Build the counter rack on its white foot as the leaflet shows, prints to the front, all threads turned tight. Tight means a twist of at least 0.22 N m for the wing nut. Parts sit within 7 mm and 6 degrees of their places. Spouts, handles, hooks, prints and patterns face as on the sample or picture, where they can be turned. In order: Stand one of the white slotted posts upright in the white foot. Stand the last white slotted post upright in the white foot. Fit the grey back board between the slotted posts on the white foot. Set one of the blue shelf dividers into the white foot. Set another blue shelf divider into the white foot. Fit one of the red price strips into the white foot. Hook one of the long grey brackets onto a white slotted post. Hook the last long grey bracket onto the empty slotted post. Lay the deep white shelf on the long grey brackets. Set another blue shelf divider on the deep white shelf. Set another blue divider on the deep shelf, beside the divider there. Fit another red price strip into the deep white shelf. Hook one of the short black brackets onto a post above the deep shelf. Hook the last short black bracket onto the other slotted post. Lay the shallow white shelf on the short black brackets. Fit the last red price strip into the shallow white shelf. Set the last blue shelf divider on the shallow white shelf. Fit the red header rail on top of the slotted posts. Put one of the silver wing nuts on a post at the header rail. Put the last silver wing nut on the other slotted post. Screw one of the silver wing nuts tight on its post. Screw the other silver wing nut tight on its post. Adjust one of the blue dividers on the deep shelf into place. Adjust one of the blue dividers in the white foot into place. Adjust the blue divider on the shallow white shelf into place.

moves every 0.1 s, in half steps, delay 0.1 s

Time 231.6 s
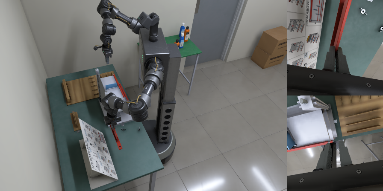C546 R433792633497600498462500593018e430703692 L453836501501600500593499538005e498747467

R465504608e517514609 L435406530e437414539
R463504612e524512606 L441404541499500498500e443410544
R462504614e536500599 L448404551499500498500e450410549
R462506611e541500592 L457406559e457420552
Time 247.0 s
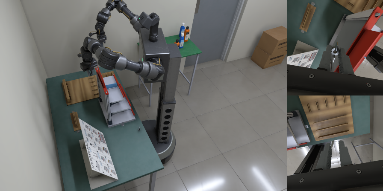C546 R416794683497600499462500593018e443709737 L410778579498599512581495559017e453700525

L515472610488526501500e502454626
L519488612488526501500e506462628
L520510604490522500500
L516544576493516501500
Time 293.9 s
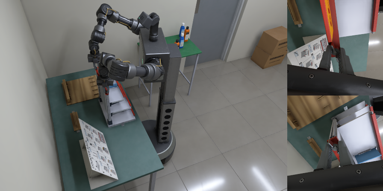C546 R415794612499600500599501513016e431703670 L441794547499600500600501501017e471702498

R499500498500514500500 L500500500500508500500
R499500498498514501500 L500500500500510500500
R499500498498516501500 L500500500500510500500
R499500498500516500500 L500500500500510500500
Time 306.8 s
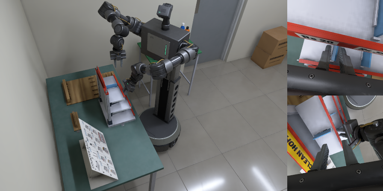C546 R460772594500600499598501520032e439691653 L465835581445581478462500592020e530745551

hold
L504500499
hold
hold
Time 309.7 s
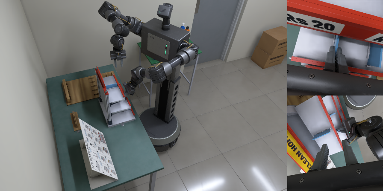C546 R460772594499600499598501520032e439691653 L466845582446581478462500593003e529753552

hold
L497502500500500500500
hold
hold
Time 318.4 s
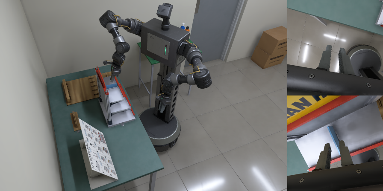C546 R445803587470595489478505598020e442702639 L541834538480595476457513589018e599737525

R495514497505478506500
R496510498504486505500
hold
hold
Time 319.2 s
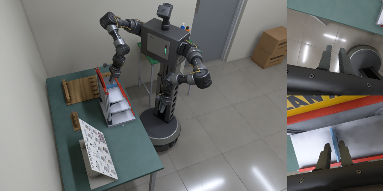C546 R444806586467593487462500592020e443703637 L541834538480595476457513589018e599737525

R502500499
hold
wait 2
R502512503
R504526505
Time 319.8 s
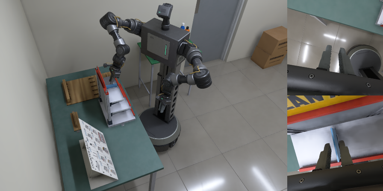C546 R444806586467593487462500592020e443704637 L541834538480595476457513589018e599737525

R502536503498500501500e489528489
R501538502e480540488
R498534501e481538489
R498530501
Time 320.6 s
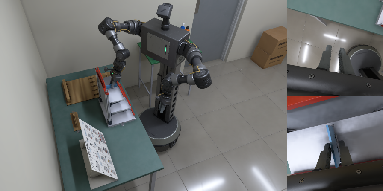C546 R444816586466593486462500592020e439712634 L541834538480595476457513589018e599737525

hold
hold
hold
hold
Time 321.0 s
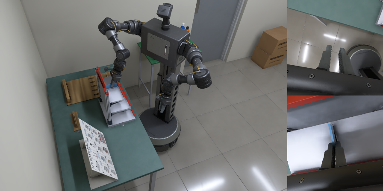C546 R444816587466593486462500592003e439712634 L541834538480595476457513589018e599737525

hold
R499500498
R496500498e491512502
Re488512504
Re487516503
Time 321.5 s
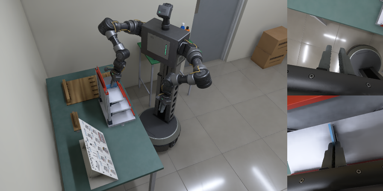C546 R444816586466593486462500592003e439713634 L541834538480595476457513589018e599737525

hold
hold
hold
R498500501500500500515
hold
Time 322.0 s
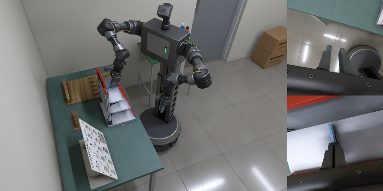C546 R444816586466593486462500592003e437715634 L541834538480595476457513589018e599737525

hold
hold
R500498500
R502484499
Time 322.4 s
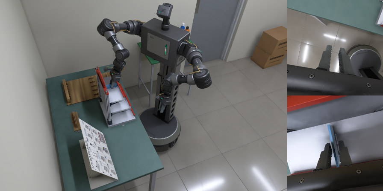C546 R444816586467593486462500592018e437715634 L541834538480595476457513589018e599737525

R502468499
R500450500
R501438504
R508422519
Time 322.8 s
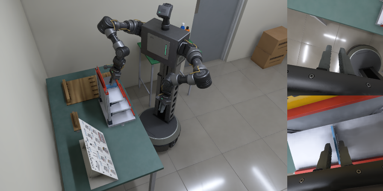C546 R444809586467593486462500592018e437711636 L541834538480595476457513589018e599737525

R514414537
R518426542
R517448538
R510474523
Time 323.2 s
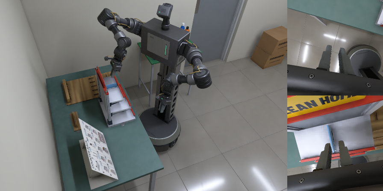C546 R447793594466593486462500592018e438698646 L541834539480595476457513589018e599737525

hold
hold
hold
hold
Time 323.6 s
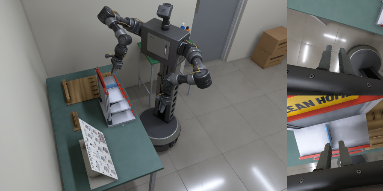C546 R447792594467593486462500592018e438698646 L541834538480595477457513589018e599737525

hold
R494482518499500498540 L501498502500500500540
R485464532498500497540 L500500500500500500540
R471444551495498494540e470464582 L498500501499500498540
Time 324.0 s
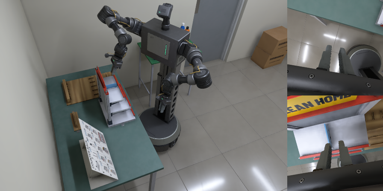C546 R446789596467593486462501592025e437697648 L541834538480595477457513589020e599737525

R464434564494498492538e464460607 L500500503499500498540
R460426572495498491500 L500498503500500500528
R461422574495496491500 L500498503
R463420572497496492500
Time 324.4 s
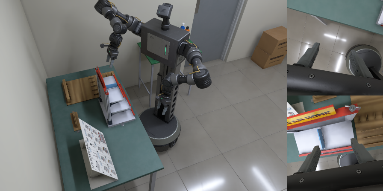C546 R439776609472594482461506592070e430690667 L541834539480595476457513589070e599737525

R463422570495498494500e490476627
R463424570495498494500e503474624
R465428565497498492500e503486614
R472442552497498492500e500498584
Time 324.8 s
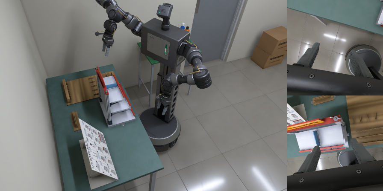C546 R432761623477595478459512590070e427685693 L541834538480595477457513589070e599737525

R478460537
R488480517499498498500
hold
hold
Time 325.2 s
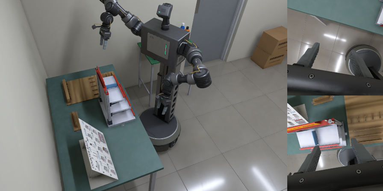C546 R428754629481595476458514590070e427685706 L541834539480595476457513589070e599737525

hold
R501500502
hold
hold
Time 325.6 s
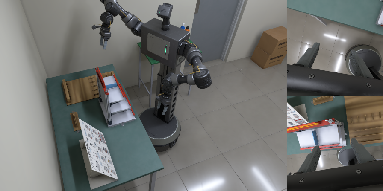C546 R428754629480595476458514590070e427685706 L541834538480595476457513589070e599737525

hold
hold
hold
hold
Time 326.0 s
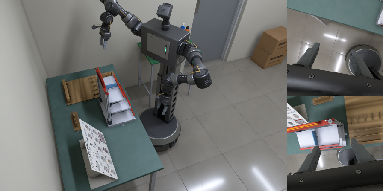C546 R428754629480595476458514590070e427685706 L541834538480595476457513589070e599737525

hold
hold
hold
hold
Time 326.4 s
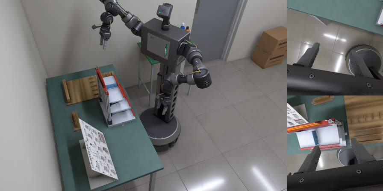C546 R428754629480595476458514590070e427685706 L541834539480595476457513589070e599737525

hold
hold
hold
hold
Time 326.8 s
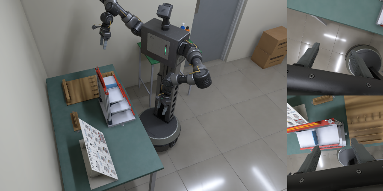C546 R428754629480595476458514590070e427685706 L541834538480595476457513589070e599737525

done
